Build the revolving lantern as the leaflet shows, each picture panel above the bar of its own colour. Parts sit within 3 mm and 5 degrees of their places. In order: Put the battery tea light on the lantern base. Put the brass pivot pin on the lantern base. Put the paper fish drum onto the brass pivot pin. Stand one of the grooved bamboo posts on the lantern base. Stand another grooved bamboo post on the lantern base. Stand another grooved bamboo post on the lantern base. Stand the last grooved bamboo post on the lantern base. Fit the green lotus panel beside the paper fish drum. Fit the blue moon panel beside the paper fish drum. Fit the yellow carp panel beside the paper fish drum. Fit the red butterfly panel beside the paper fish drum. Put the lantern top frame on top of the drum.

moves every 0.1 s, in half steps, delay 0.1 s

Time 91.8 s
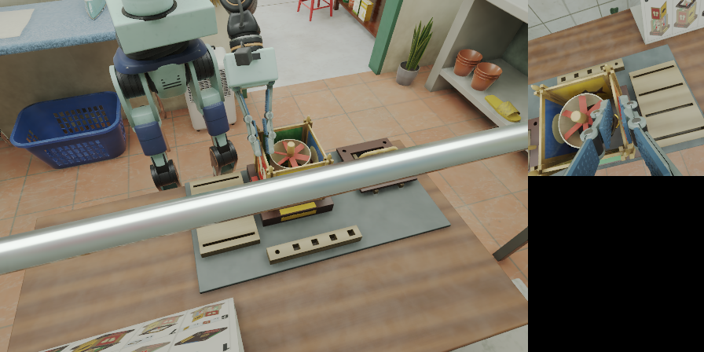C551 R499616364515579441403500475014e484493462

R519454518488474504500
R536462523487468503500
R548474523487466503500
R557488524487466503500
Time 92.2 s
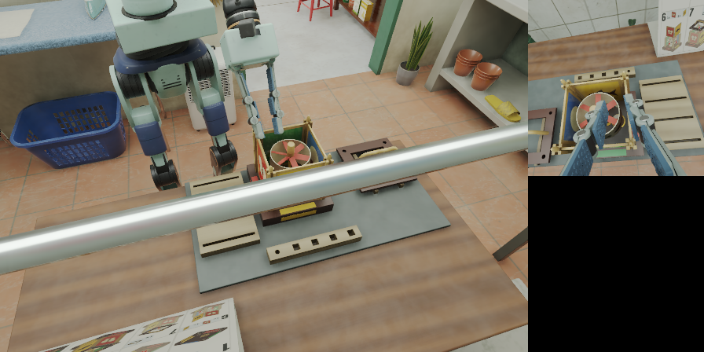C551 R502606368525575438409496459028e481489471

R561500523488466501500
R561506523488466501500
R562510525490464503500
R562514525491464502500
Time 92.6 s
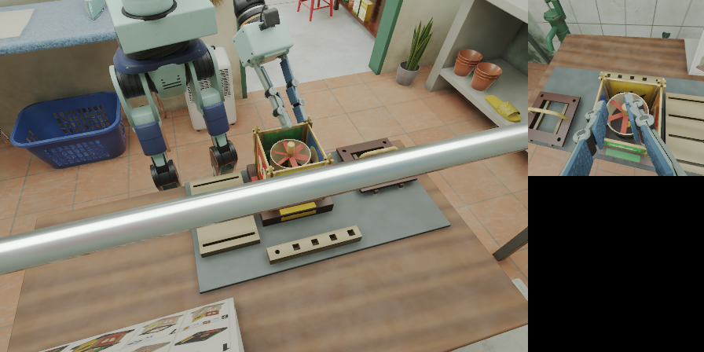C551 R515605374539570440423490437028e486494478

R563516522492464503500
R562518520494464505500
R562520520494462505500
R562522520495464506500
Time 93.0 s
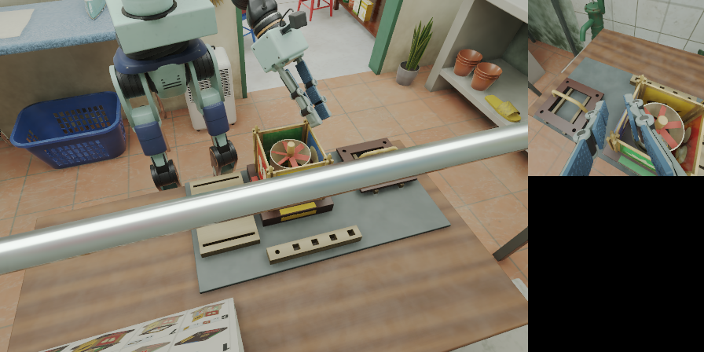C551 R529609379553568449443483420028e492501479

R562524520495464506500
R562524520496464508500
R560526519495464509500
R559530517495464509500
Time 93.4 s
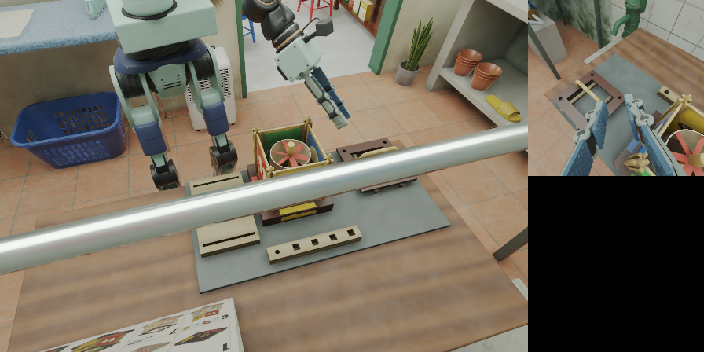C551 R543614384561569462468477408028e496507476

R558534516494466512500
R557534511493468513500
R556538510493468513500
R552544505492468516500
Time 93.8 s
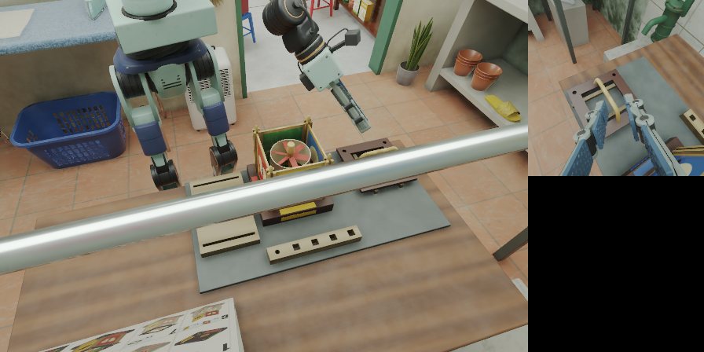C551 R555621387563573475495471404028e500514472

R541546501491470515500
R530542497491476512500
R522534496495482509500
R514524495496490505500
